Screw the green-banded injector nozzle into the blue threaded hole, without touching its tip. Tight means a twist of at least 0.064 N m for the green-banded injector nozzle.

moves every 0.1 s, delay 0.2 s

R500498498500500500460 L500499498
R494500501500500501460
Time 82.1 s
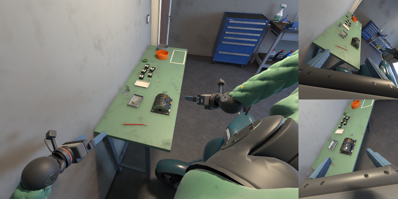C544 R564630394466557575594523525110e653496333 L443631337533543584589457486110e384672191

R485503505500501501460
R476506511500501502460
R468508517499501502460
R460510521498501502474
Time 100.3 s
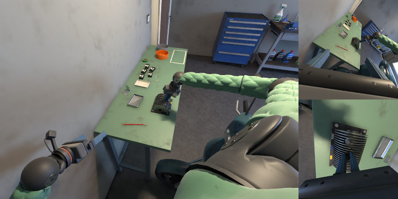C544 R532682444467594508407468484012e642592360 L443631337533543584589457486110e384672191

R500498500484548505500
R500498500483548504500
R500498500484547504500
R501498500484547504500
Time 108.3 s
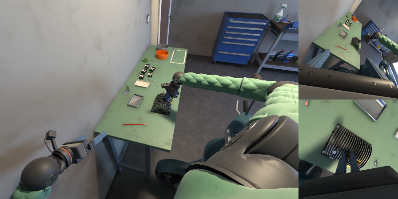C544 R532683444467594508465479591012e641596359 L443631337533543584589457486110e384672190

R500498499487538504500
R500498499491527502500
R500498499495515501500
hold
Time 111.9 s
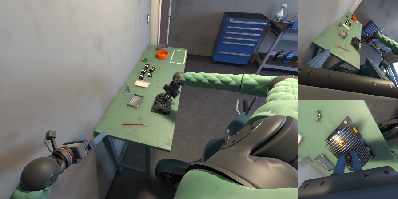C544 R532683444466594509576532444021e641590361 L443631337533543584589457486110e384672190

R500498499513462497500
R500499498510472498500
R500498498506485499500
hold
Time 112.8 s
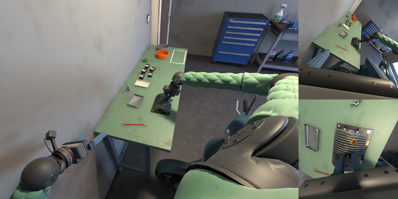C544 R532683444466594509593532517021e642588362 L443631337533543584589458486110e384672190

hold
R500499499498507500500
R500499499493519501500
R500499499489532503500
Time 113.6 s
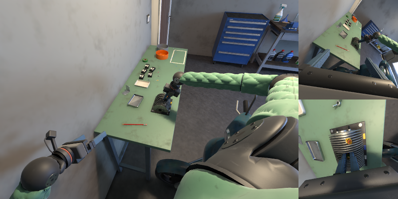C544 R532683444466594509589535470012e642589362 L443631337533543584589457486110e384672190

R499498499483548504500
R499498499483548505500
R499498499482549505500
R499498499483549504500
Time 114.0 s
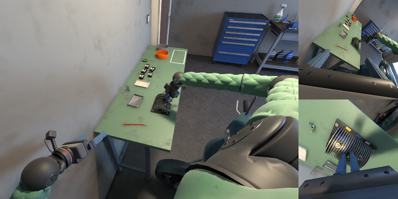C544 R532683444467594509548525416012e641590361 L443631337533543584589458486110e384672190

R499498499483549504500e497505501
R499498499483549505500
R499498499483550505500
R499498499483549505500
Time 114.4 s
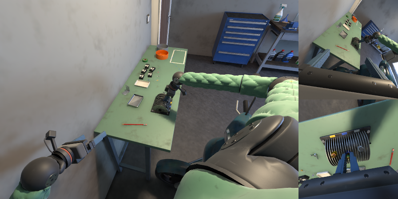C544 R532683444467594509467497406012e641591361 L443631337533543584589458486110e384672190

R499498499483550505500
R499498499483550505500
R499498499483548505500
R499498499483549505500
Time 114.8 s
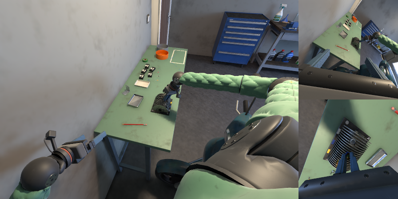C544 R532683444467594509413473459012e641592360 L443631337533543584589457486110e384672190

R499498499483549505500
R500498499483549505500
R500498499482550505500
R500499499483550504500
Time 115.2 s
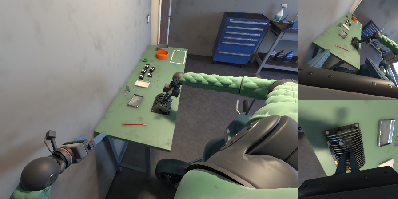C544 R532683444467594509410466525012e641594359 L443631337533543584589457486110e384672190

R500499499483550504500
R500499499483549504500
R500498499483549504500e495509501
R500499499485543504500
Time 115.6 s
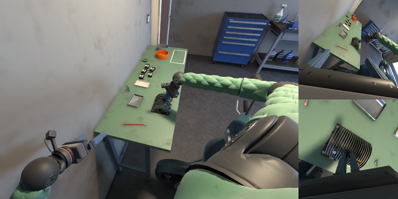C544 R532683444467594509466479592012e642596358 L443631337533543584589457486110e384672190

R500499499488534503500
R500499499493522502500
R500499499497510501500
hold
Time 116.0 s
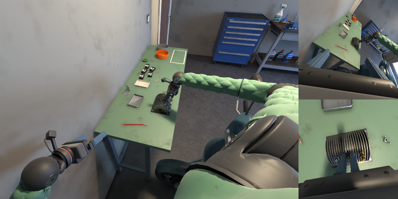C544 R532683444467594508529501596012e641598358 L443631337533543584589457486110e384672191

hold
R500499499500499500510
R500499499500499500509
hold
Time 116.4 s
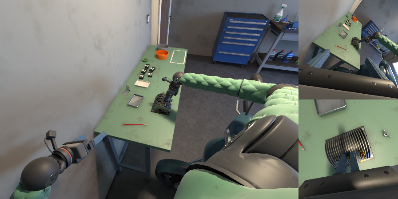C544 R532683444467594509537505593012e641598358 L443631337533543584589457486110e384672191

hold
R500497498501498499500
R500497498505488499500
R500497498509475498500
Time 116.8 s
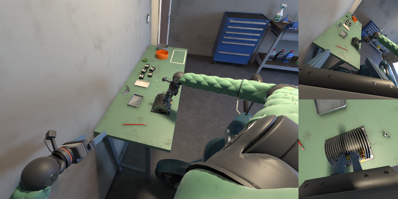C544 R532683444466594508536505593021e641598357 L443631337533543584589457486110e384672190

R500498499514463496500
R500498499516455496500
R500498498517452496500
R500498499517451496500
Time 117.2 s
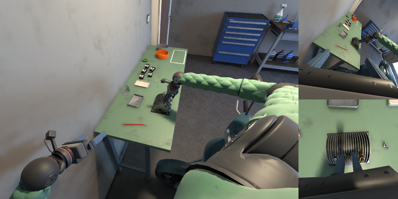C544 R532683444467594509502491600021e641597358 L443631337533543584589458486110e384672190

R500498499518450495500
R500498498518452495500
R500498498517451496500
R500497499517451496500
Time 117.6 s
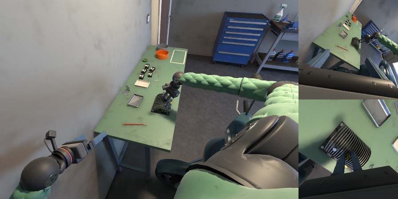C544 R532683444467594509434470569021e641595359 L443631337533543584589458486110e384672190

R500498499517451495500
R500498498517451495500
R500498498518450496500
R500498499518451496500
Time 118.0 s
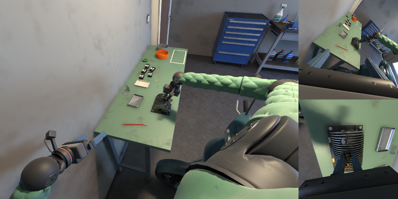C544 R532683444467594509406467497021e641594360 L443631337533543584589458486110e384672190

R500498499517451495500e496500504
R500498498518450495500
R500497499518452496500
R500498499517452496500
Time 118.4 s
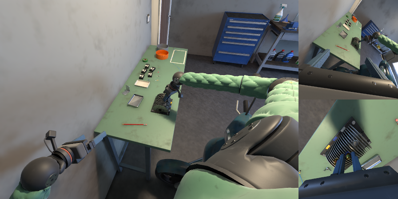C544 R532683444467594509429481433021e641592360 L443631337533543584589458486110e384672190

R500498499517451495500
R500498498518451495500
R500498498518451496500
R500498499518450496500
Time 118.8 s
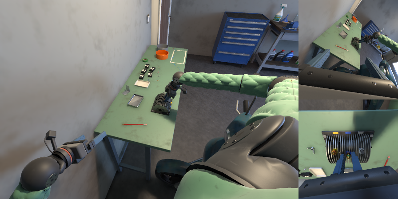C544 R532683444467594508503510401021e641591361 L443631337533543584589458486110e384672190

R500498499518450495500
R500498498517451495500
R500498498517451495500
R500498499517452496500
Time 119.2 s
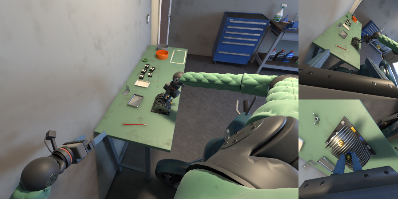C544 R532683444466594509564530429021e641589361 L443631337533543584589458486110e384672190

R500498499514462497500
R500498498510473498500
R500498498505486499500
hold
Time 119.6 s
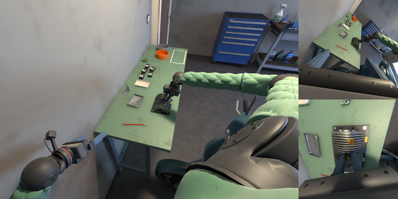C544 R532683444467594509594533504021e641589362 L443631337533543584589457486110e384672190

hold
R500498499500500500479
hold
hold
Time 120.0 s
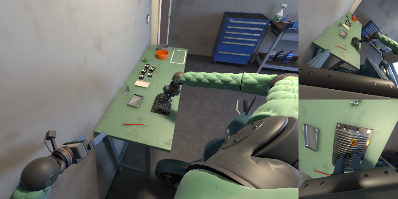C544 R532683444467594509593532517021e641589362 L443631337533543584589457486110e384672190

hold
R500498499500502500500
R500498499496513501500
R500498499491525502500
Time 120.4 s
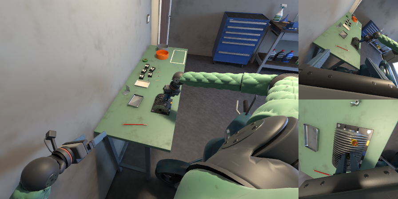C544 R532683444466594508593532517012e641589362 L443631337533543584589457486110e384672190

R500498499487537503500
R500498498484546504500
R500498498483549504500
R500498498483548504500
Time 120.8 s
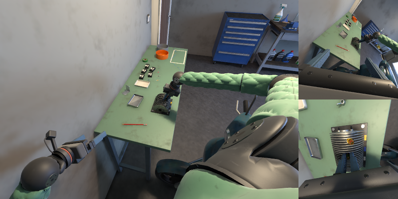C544 R532683444467594508592535479012e641589362 L443631337533543584589457486110e384672190

R500498499483549504500e496506502
R499498499483548504500
R499498499482549504500
R500498499483549505500
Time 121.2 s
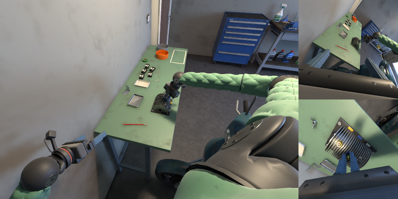C544 R532683444466594509556527422012e641590361 L443631337533543584589458486110e384672190

R500498499483549505500
R500498499483550504500
R499498499483549504500
R499498499483549505500
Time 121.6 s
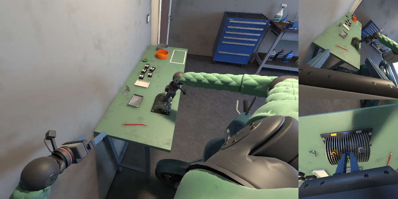C544 R532683444467594508475500403012e641591361 L443631337533543584589457486110e384672190

R500498499483549505500
R500498499483549505500
R500498499483549504500
R500498499483549504500
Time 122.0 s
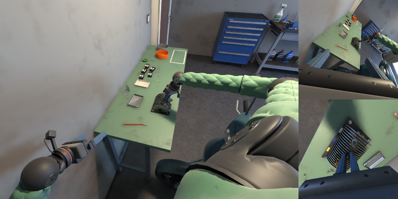C544 R532683444467594509422478441012e641592360 L443631337533543584589458486110e384672191

R499498499483549505500
R500498499483550505500e496508500
R500498499483550505500
R500498499483548504500
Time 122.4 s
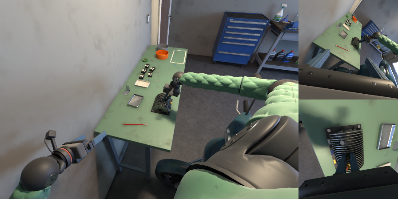C544 R532683444467594508407466516012e642594359 L443631337533543584589457486110e384672191

R500498499483549504500
R500498499483550505500
R500498499483549504500
R500498499483548504500e496509500
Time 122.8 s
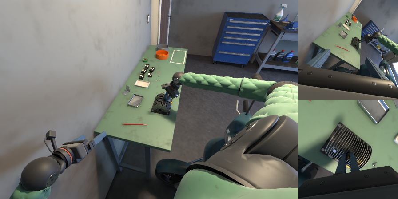C544 R532683444467594508449475582012e641596359 L443631337533543584589457486110e384672190

R500498499487540504500
R500498499491528502500
R500498499495514501500
hold
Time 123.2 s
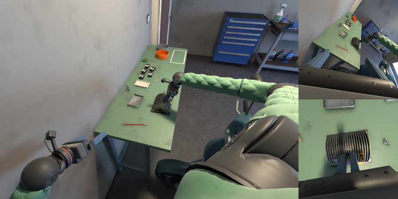C544 R532683444467594509524500597012e641597358 L443631337533543584589458486110e384672190

R500498499500501500500
hold
hold
R500498499500500500510
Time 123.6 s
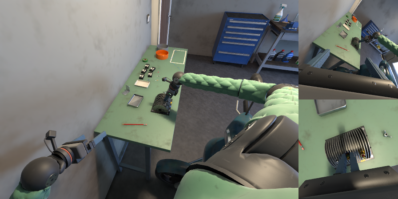C544 R532683444467594508537505593012e641598358 L443631337533543584589457486110e384672191

R500498499500500500509
hold
hold
R500498498501498500500
R500498498505488499500
